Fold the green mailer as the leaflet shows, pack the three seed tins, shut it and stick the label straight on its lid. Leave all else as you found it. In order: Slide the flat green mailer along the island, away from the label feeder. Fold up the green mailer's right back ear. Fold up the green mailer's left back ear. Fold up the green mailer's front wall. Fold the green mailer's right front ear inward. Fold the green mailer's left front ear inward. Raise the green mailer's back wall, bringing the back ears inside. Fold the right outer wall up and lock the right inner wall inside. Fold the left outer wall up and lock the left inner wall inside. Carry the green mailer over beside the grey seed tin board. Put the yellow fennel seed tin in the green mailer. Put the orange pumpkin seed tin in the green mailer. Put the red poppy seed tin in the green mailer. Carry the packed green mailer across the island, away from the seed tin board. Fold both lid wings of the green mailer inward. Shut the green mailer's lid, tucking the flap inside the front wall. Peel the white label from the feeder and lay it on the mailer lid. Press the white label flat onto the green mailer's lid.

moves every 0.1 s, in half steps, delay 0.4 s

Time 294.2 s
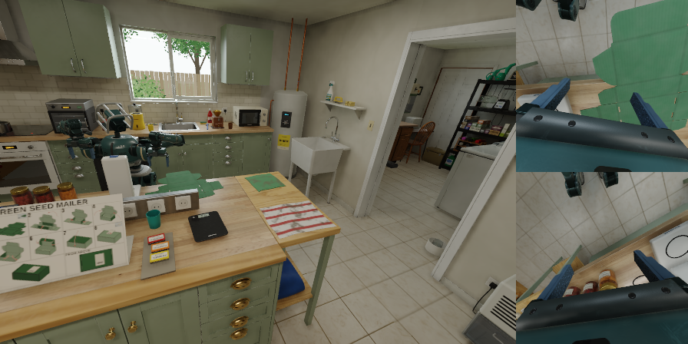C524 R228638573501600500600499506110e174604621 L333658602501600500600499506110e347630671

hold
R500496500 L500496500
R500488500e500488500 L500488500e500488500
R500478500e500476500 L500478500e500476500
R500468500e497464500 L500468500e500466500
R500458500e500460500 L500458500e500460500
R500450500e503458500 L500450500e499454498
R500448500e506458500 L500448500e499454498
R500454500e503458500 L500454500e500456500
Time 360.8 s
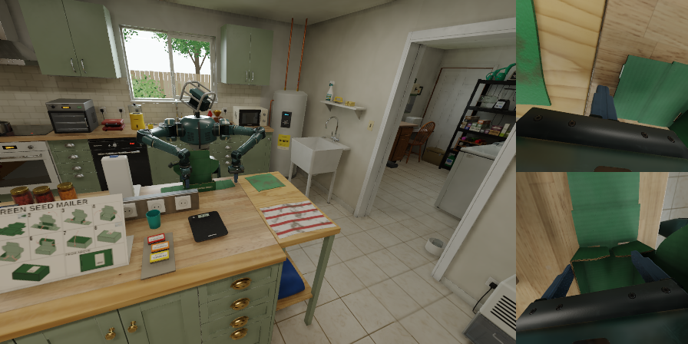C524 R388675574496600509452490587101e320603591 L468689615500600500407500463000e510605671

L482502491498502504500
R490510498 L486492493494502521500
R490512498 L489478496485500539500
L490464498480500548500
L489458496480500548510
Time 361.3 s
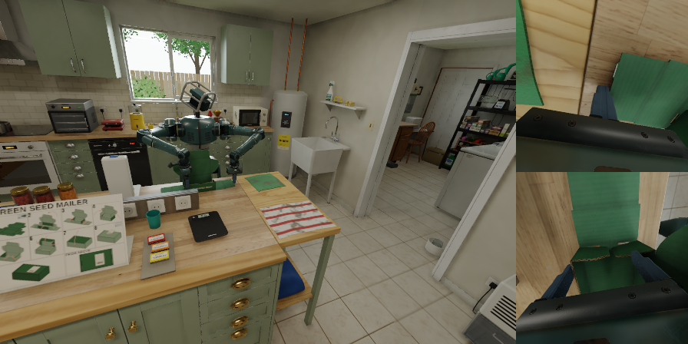C524 R387675573496600509452490587101e320603591 L464690614499600499407499464000e509606668

L484456493486498546509
L479458494495498544522
L469462495501498544500
L462466495503496547525
L447470493506496547500
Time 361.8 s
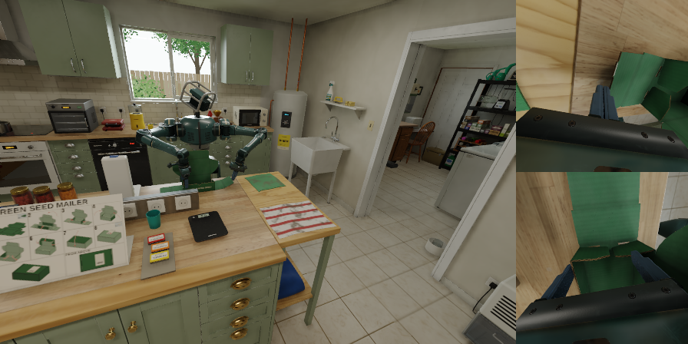C524 R386675573496600509452490587101e319603592 L461681613460591485416458466008e515610686

R499510498497500500497 L438474489508494540518
R497504500 L432478487512496527500e492508465
R497496500 L430484486514498514508e488494452
L432490482510500505500e486496449
R500498500 L436496481503500500503e484498450
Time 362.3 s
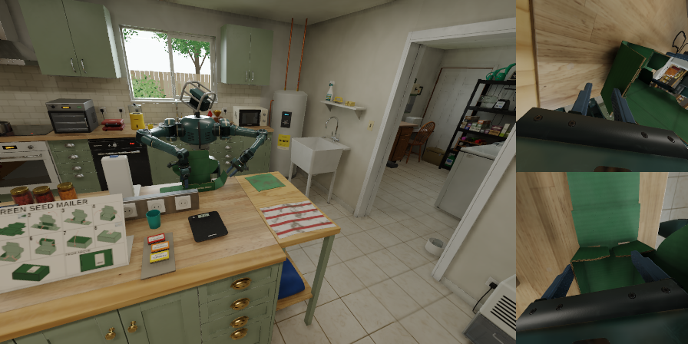C524 R386675573496599509452490587099e319603592 L448671611426566486442428461047e515614687

L444502480
L449504480
L468504487
hold
L500502500
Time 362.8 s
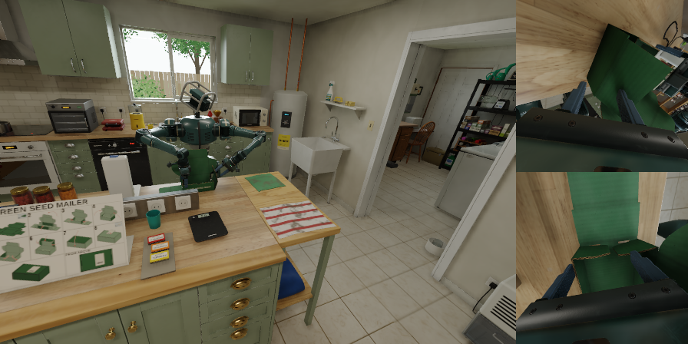C524 R386674573496600508452491587099e318603592 L431669606424564490445428457056e511614675

hold
hold
R499504498499500498496 L485500497
R496508498 L469500495
L458504491502500496500
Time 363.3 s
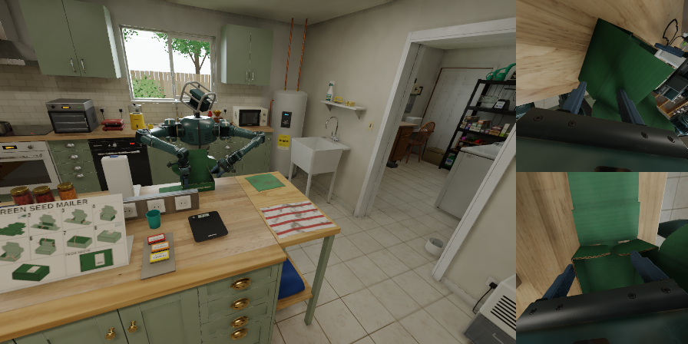C524 R386674573496600508452491587099e318603592 L428669605424564490445428457056e510614671

R496506498 L460508487505502490503
L471514488509506477503
R497500500 L487518490514512464497
L495518494516514457500
L499518496516512460500
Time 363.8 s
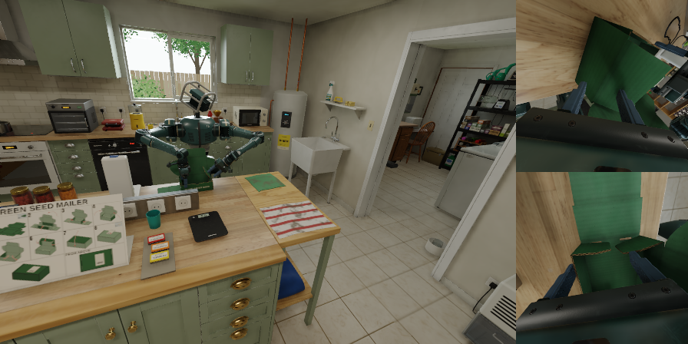C524 R385675573496600508452492587095e317603592 L420670603427568493441432456059e507613665

L500512497509506474500
hold
L500500500
hold
hold
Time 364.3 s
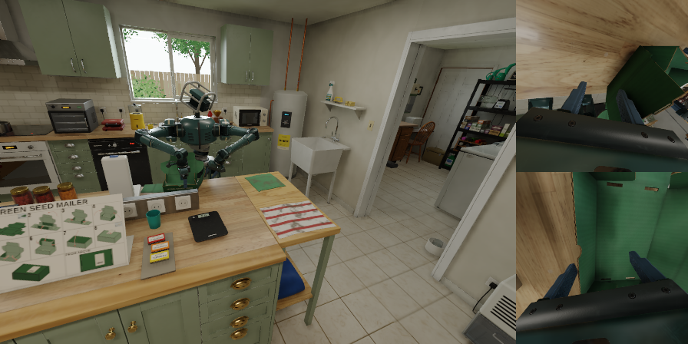C524 R384675573497600507452492587095e317603592 L419674602451587507421458456056e495602650

hold
L498500501
hold
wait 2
R500480500
R494462502502500499483
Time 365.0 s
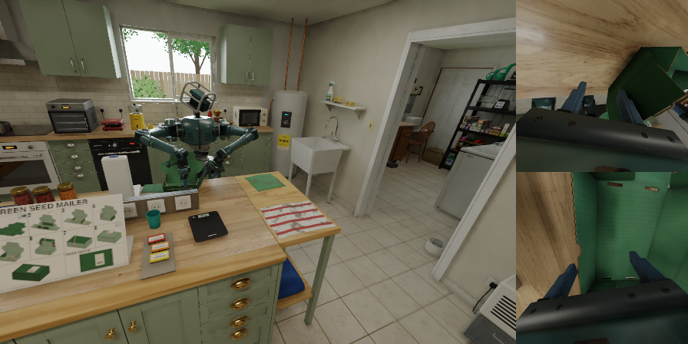C524 R385675573497600507452492587095e317603592 L419674602451587507420459456056e495602649

R469468516499504490500
R441488532499506480500 L504498502
R424504541499508474500 L525490505
R424516541499508474500e384516551 L551478507
R448540531499506477500e413526545 L562466508
R471564519499506480500e442532533 L559458505
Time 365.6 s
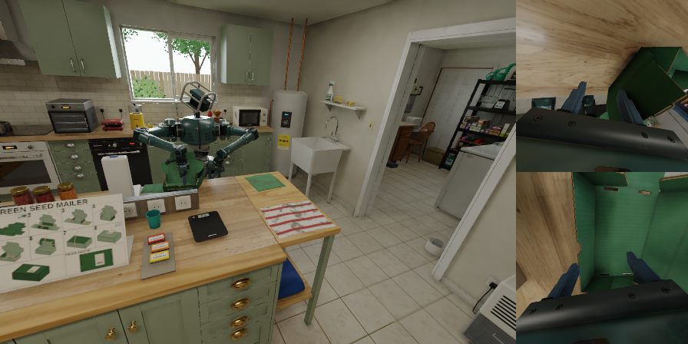C524 R380669575502600507453495588078e305601595 L419674602451587507421459456056e495602650

R488574508501504489500 L550452500
R496568501 L541446496
R500552500 L539442496
R500536500 L536440496
L535438494
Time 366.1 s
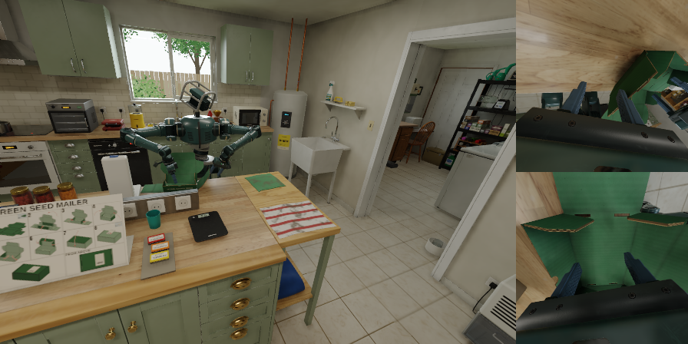C524 R366681583523597505459505591078e285608605 L433665603451587507421459456056e502598659

R501514502 L533444493503496500540
R517514501499498498500 L524470488506478495540
R535512504 L514496483509456489540
R552514506499496498500 L509510482511446488540
R562514508 L510512481511444488534
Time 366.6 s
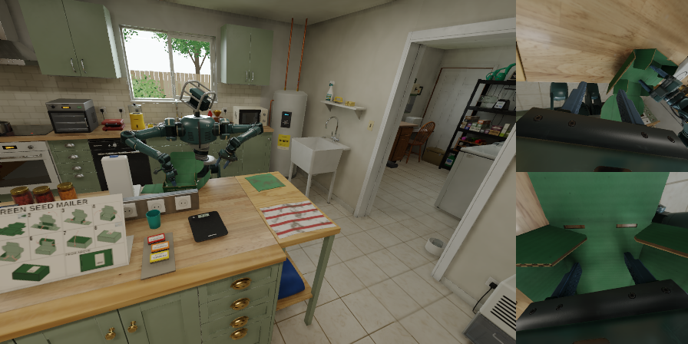C524 R366688583523597506459504591078e286611604 L442650602451587507421459455056e505593665

R569514507496496498500e556502471 L511512482511444488500e491472502
R575514508 L511510482511444488500
R580514508497496497500 L510510484512444490500
R582514510497496497500 L510510484515446493500
R586514509496496495500 L510510484516446494500
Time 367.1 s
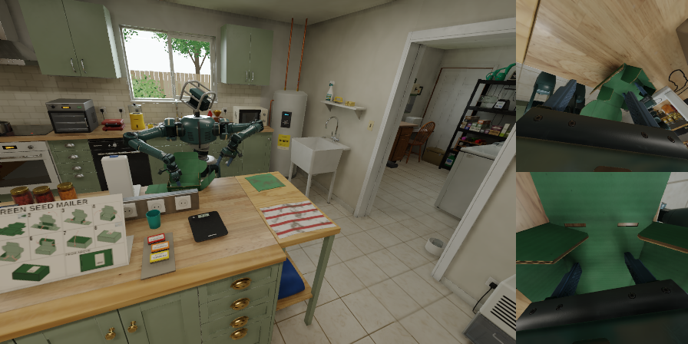C524 R377688584522597507456503590078e297611598 L446649598459591495444471423099e504588666

R583514508496496495500 L511510485516444497500
R582514510497496497500 L511510485516444497500
R579514509497496497500 L511510485516444497500
R575514508496496495500 L508510485514448498500
R568514506e561506498 L508508485513456500500
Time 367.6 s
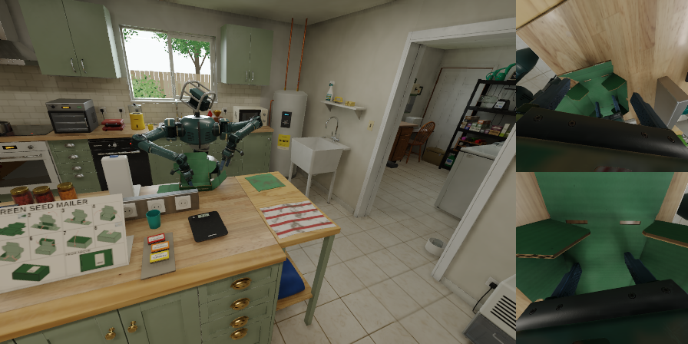C524 R399688587522597508451504587078e316613592 L448652594472595489494487401110e500582664

R559514505497498497500 L508510488508474501500
R551514504 L508510488
R532514504
L502502496
hold
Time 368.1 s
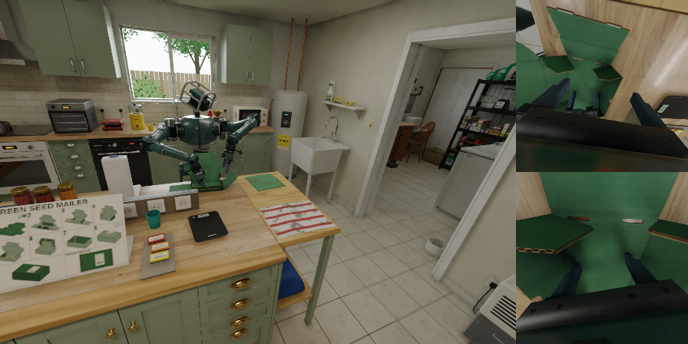C524 R416688589521597510447503585078e333614591 L451654591477597490535498406110e497580660

hold
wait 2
L503502497
hold
L503502497
hold
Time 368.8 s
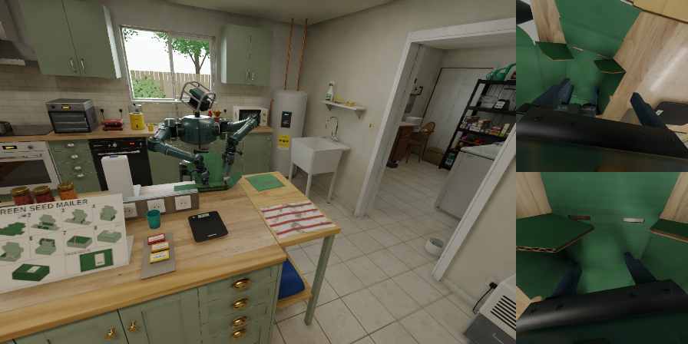C524 R419688589521597510447503585078e336615591 L451655590477597490535498406110e496580659

hold
R499488498
R493460495
R486436493
R482432497497500500532 L494500500e493494495
R477434501494498502500 L473508489e479492478
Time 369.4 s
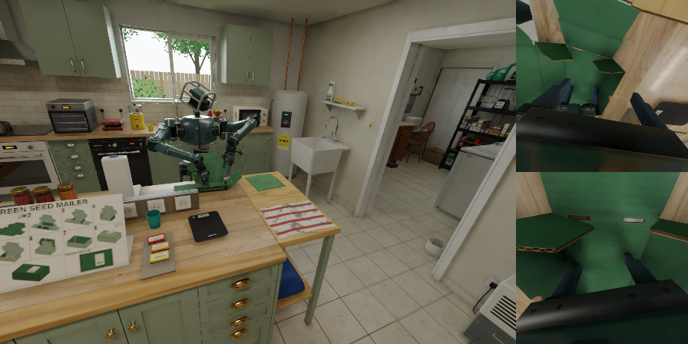C524 R419686589521597509447504585078e335614591 L452656589477597490535498406110e496580659

R471438506491498505500 L447516477500502500500
R462446517490500506500 L431524474500504500500
R457456526488500508500 L428528474500504500500
R455470533488498508500 L434534475
R456486535488498508500 L441544477499502498500
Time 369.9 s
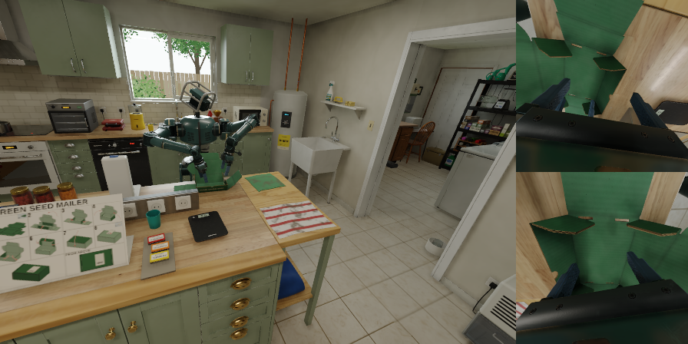C524 R413668589520598504446508584101e329604591 L444658586477597490534498406110e492580655

R465508530488498508500 L459558485499504498500
R474528522489498509500 L475568492500504500500
R486538514489498509500 L489572496
R495536507490500506500 L496566498500502500500
R498522501493500504500 L497560500500504500500
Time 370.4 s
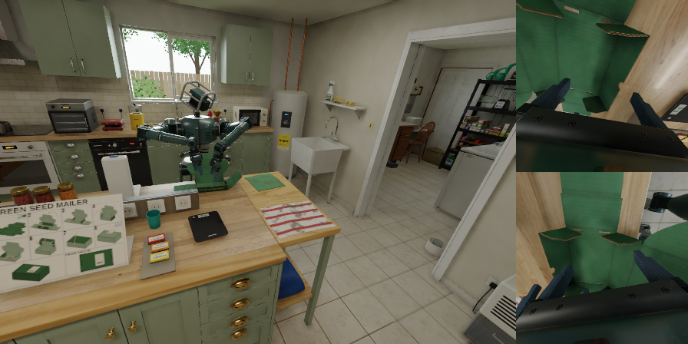C524 R402665598513599492445514582110e321596592 L429670581478597491531498405110e481584643

R498508501 L500554500
L500546500
L500538500499502498488
L498522504
L499518508497500500480
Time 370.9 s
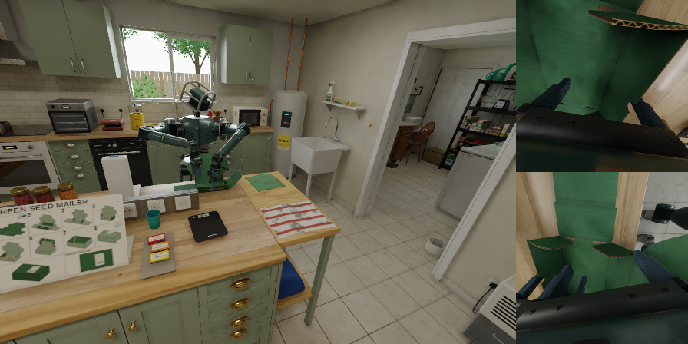C524 R401671599509599486444517581110e324597592 L427685580477597492529499404110e479594638

L499518511
L499516511497498500484
L499516511
L499516508
hold
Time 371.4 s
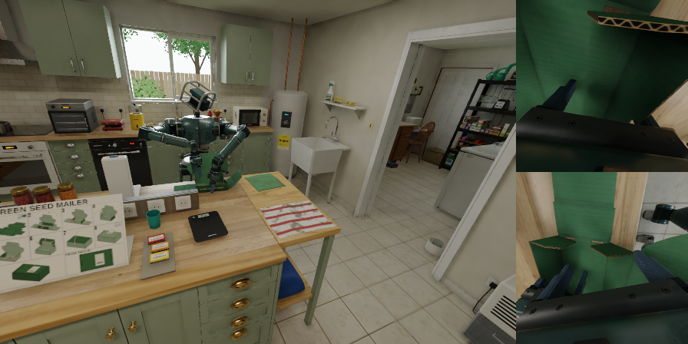C524 R400671599509599486444517581110e324597592 L427689583476597493528500404082e479596637

hold
hold
R504506483501502502500 L500518503
R507510468503504500500 L501520502
R507504462506506500500
R508496459506510500500e500498500
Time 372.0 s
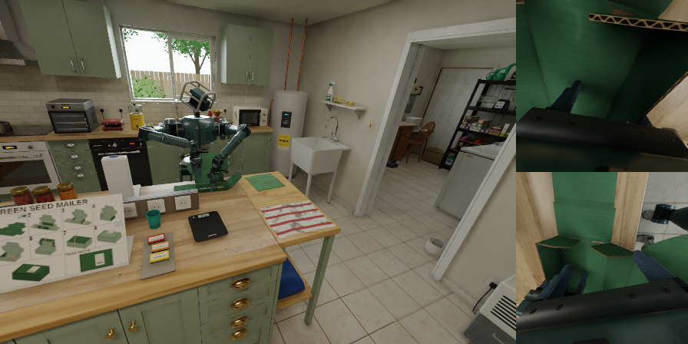C524 R400671599509599486444517581110e324597592 L426689584476597492528499404074e479595638

R508498454506512500500e503496500
R508500451506514500500
R508504454506514500500
R508508457504512499500
R506512461504510499500
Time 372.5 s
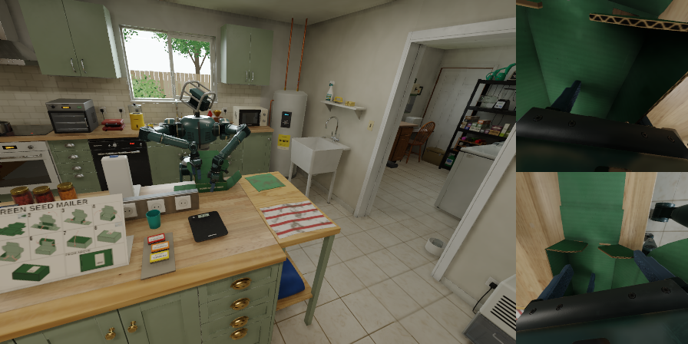C524 R402670590507599491449511586110e325598592 L426689584476597493528500404074e479595638

R504514465503510500500
R505510478
R502506490500502500500
hold
hold
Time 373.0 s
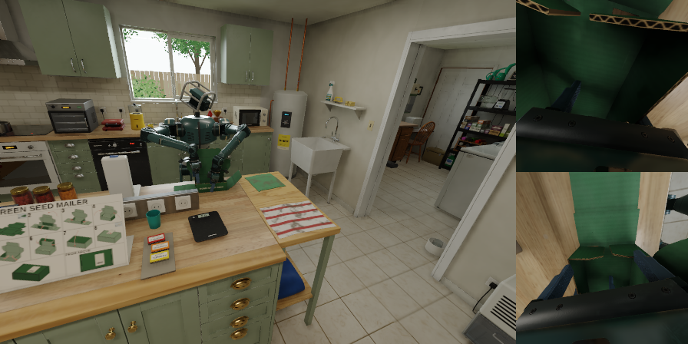C524 R404672580506600496459506591110e328601591 L426689584476597493528500404074e479595638

R503514497511500509500
R504522499523502517500
R504520499516502513500
R502514499504500505495
R500510500
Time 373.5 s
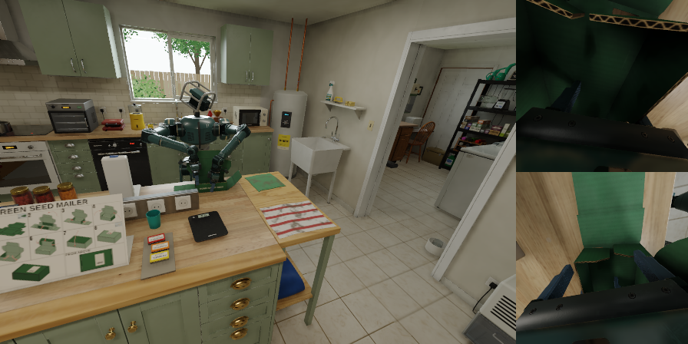C524 R404673579503600501460501592110e330602591 L426689584476597493528500404074e479595638

R500510503 L500516500
L506500498
L512474495
L517434496
L521406500
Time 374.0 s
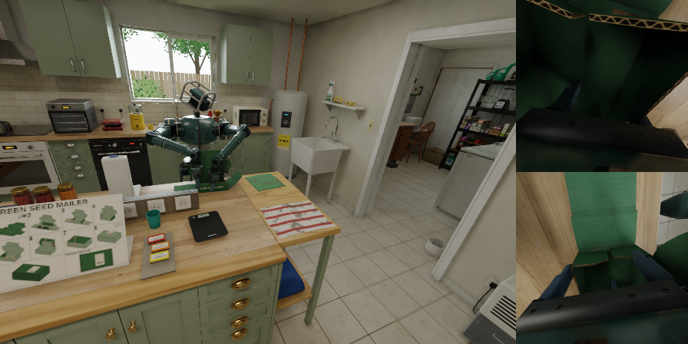C524 R404675580497599509460490591105e334604591 L426689584476597493528500404074e479595638

L539402509
L558414516500502500460
L583440524497510503460
L603464528493518504460
L611484535484536506460
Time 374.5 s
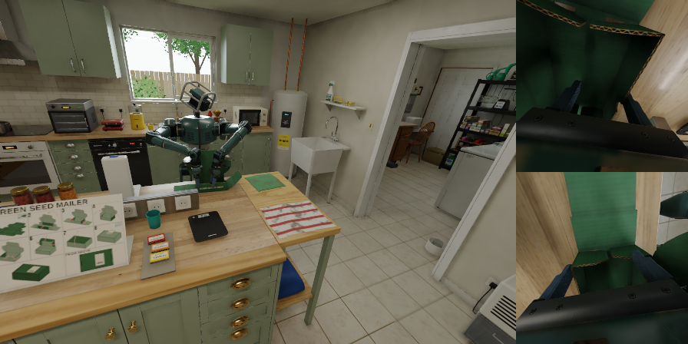C524 R404675580497599510460490591106e334604591 L431674584477597491528498404074e485586644

L609494542477556507461
L602502550472564508500
L596504555471564509500
L588506557471564509500
L579512559471564509500
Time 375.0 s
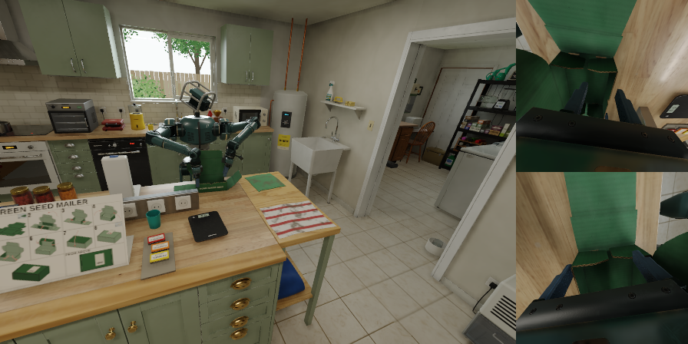C524 R404675580497599510460490591106e334604591 L458661593470595487503487401037e504588666

L569524554471566509500e519536563
L557536546472566510500
L534550531471564509500
L516560518472562508500
L505556506477552507500
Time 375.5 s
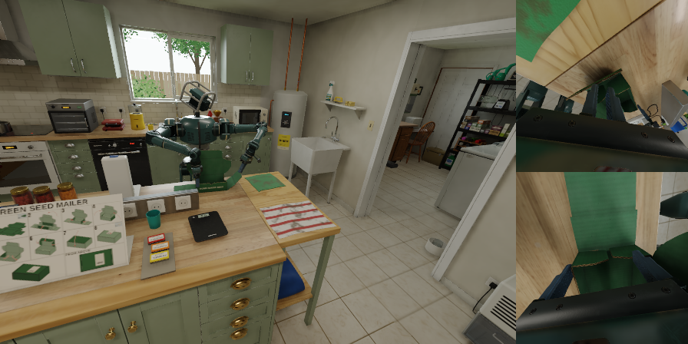C524 R404675580496599510460490591105e334604591 L481664608453587485450460423016e515601690

L501546502483540504500
L499526498488522502500
L499510498496508501500
hold
hold
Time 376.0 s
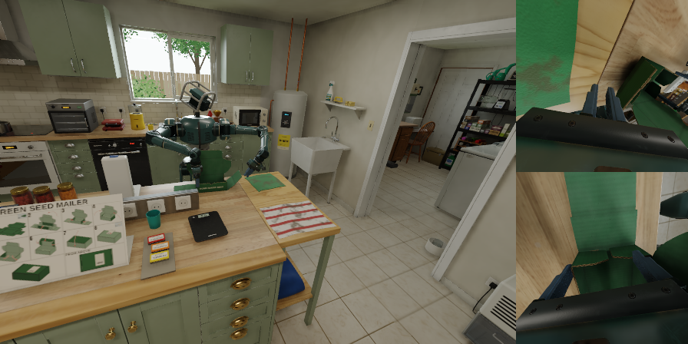C524 R404675580497599510460490591106e334604591 L486676613441581492426443464016e515609688

L467482492506498516510
L433464486512496529520
L426464487513494531500
L430470491515494530521e496502480
L431476493518496521500e494498474
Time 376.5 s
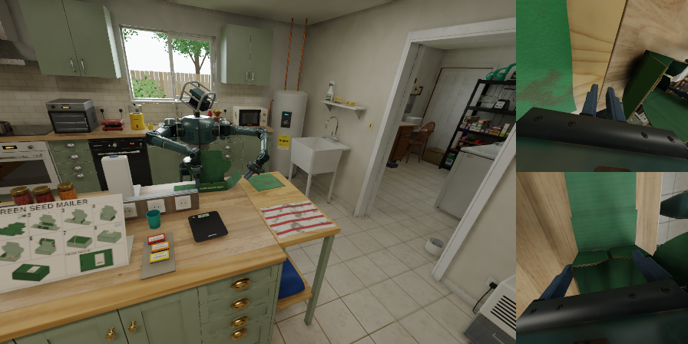C524 R404675580497599510460490591106e334604591 L485678613439579494425440470016e515609687

L430484491520498512509e491496468
L432490487514500504500e490496469
L432496484506500500504e488496471
L432500482e491498474
L436504481e488496471
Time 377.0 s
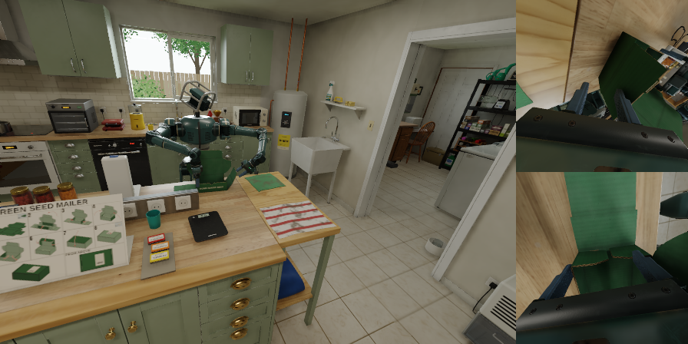C524 R404675580496599510460490591106e334604591 L466670611422563501443430458051e513610680

L439508481500502497500
L453510485502502493500
L474506494500502494500
L490502498
hold
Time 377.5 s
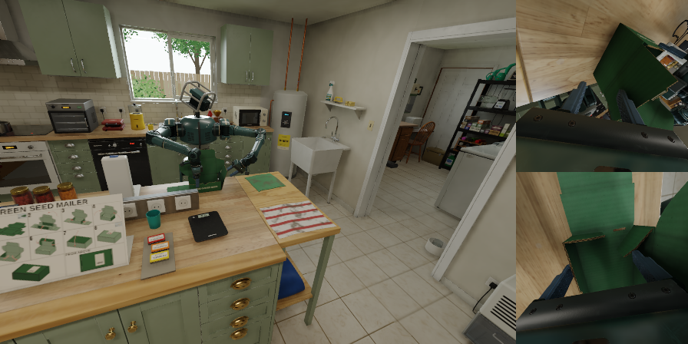C524 R404675580496600509461490591105e335604591 L449669607422562504443431455056e510609672

hold
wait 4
L495474507500496500500
L488452510500492500504
L471468503498492504500
R498504501 L457500492498494507500
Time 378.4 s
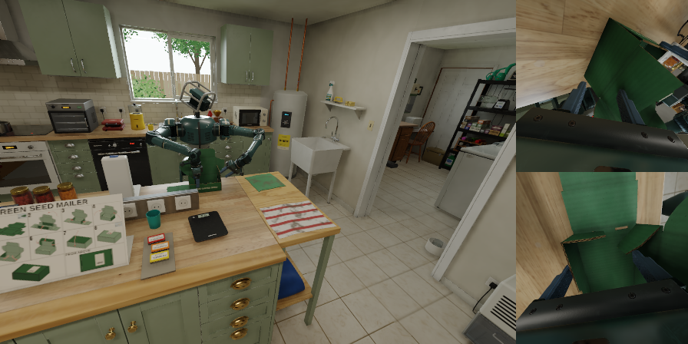C524 R404675580497600509461491591105e334604591 L444670605423564505441433455056e509608669

L453524485498496507500
L457532487500500503497
L471536490507510481500
L484532490513520457495
L494524490515520450500
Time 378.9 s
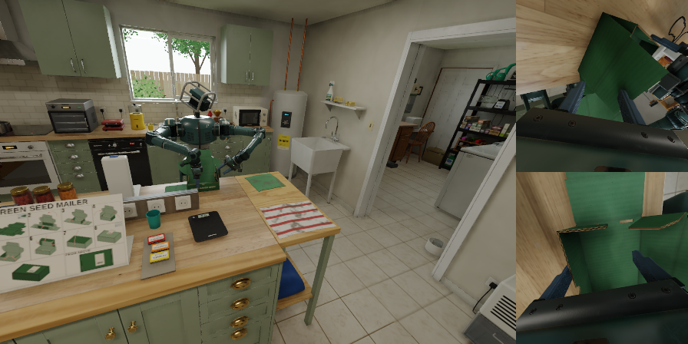C524 R404676580497600508461491591105e334604591 L437665605421562500445431453060e509607670

L499522493514518454495e440446433
L502522496512516461500e442460441
L503518497511514467500
L503512497506508479500
hold
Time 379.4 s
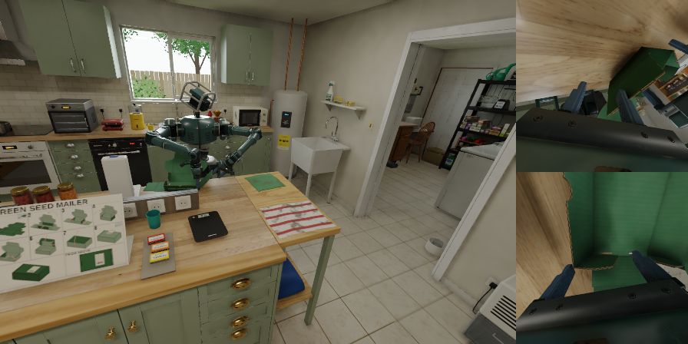C524 R404676580497600508460491591105e334604591 L432673603442580515424453455051e498599653

hold
hold
R500468500
R493440501500502497477
R457450508498504491500
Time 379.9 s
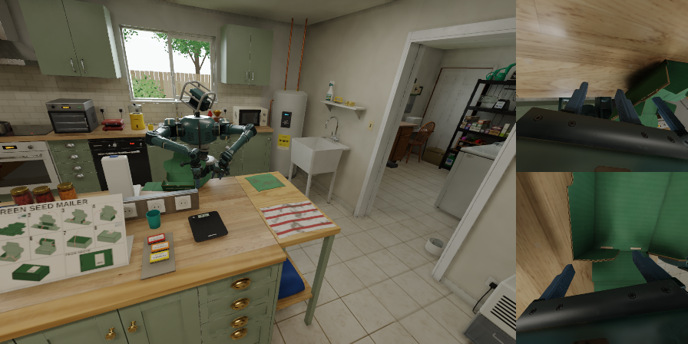C524 R404676580497600508460491591105e334604591 L433676602461589524413472460050e491596646

R415478517497506487500
R393492520497508484500
R390496522499510483500
R395506521499510483500
R402522520497508484500
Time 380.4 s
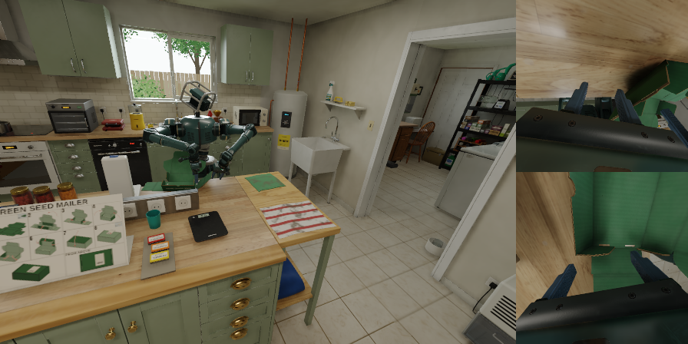C524 R398667581501600507462494592090e320599592 L433676602461589524413472460050e491596646

R426552515498506486500
R457576508499506490500e451532529 L501500502
R481586503e485528507 L533492501
R494578500 L564478501
R500558500 L569454494
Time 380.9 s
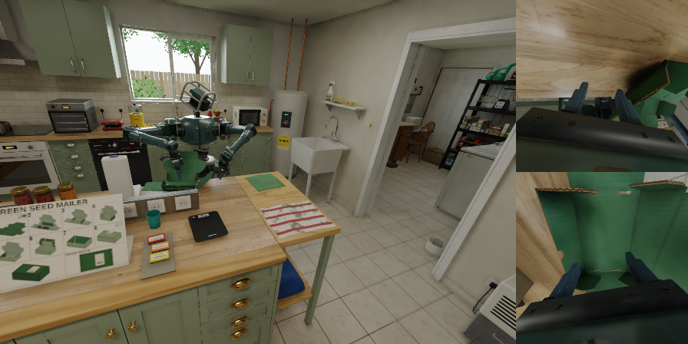C524 R370669586518598503469503595082e287604604 L433676602461589524413472460050e491596646

R501538502 L556436486
R500518500 L544426481
R500516500 L539426478
R514516501499498498500 L537424476
R533516501497496500500 L533428477502496499540
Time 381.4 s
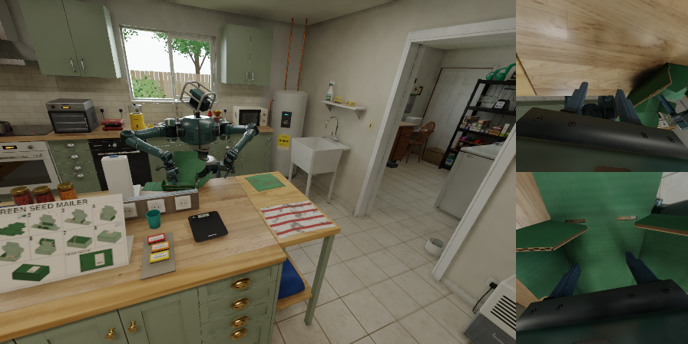C524 R366688587520598502471504596082e286611604 L444669601460589524413472460050e496593652

R548514501496494498500 L519456482502476496540e498474510
R558516501497494497500 L507490486504454492540
R565516500497494497500 L501506489504442489540
R570516499495494497500 L499506490504440489538
R574516500495494497500e565506474 L501506489504440489500e514492522
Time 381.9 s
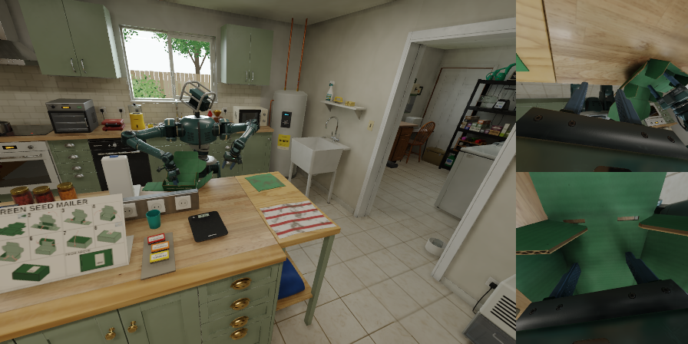C524 R371688587519598504468502595082e291611601 L454649596460589522416474453063e496586655

R578516502496494495500e569506476 L502506487504440489500e511492519
R581516500496492495500 L504508489507440489500e510498515
R579516501496492495500 L502506490508440491500e505494512
R579516501495492497500 L501506492510440494500e504496507
R579516501495494497500 L502504493510440494500e501496504
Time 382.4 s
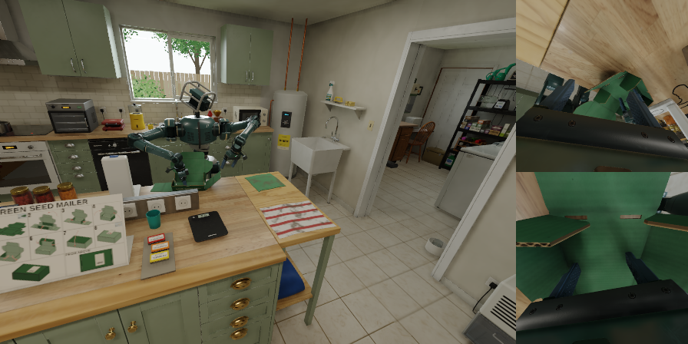C524 R389688588519598506461502592082e308611594 L454650593463593503451483415108e499582661

R577516501496494495500 L504508492510440494500
R574516500496494495500 L504506492510440494500e497496500
R569516502496494495500 L502504493512444495500
R565516503496494495500 L503506495510452497500
R557516502496496495500 L503506495506472498500
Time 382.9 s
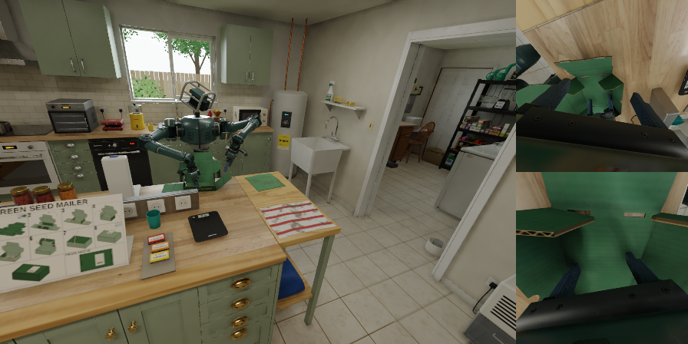C524 R406688588518598508454502589082e326613591 L454651592471595493498492400110e499581663

R545516501496496495500 L500506494
R530516498
hold
hold
hold
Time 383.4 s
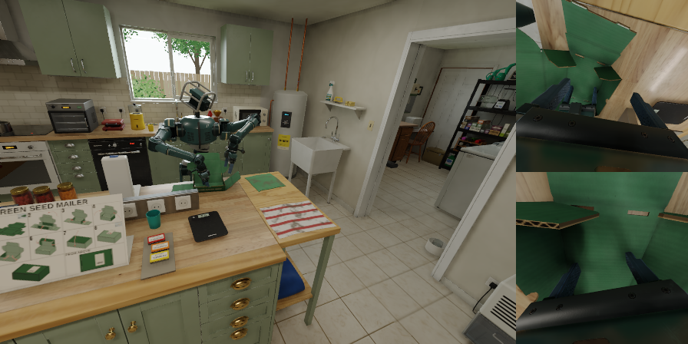C524 R421688589518598509449501586082e340615591 L455653590478597490536498407110e497579662

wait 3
L503502497
hold
hold
L502502499
R506512500
R500488497
R495458494 L502502499
R488432495
R480424498497500500528 L494500500
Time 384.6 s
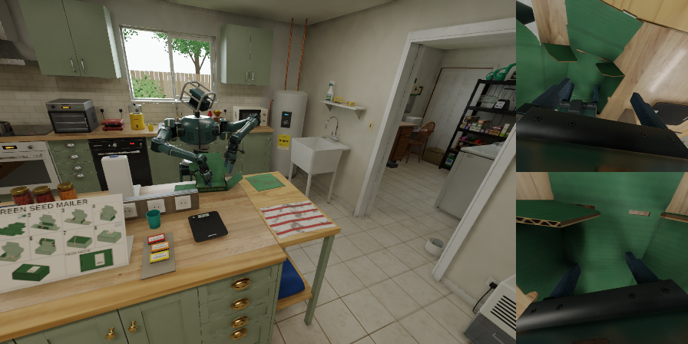C524 R423688589518598509448501585082e341616592 L455653590478597490536498407110e497579661

R471430503494500502500 L473512486500502500500
R462436508491500505500 L450526475500504500500
R450450519490500506500 L436534471500506500500
R444460527490500506500 L433538470499506498500
R442474531490498506500 L440546472499506498500
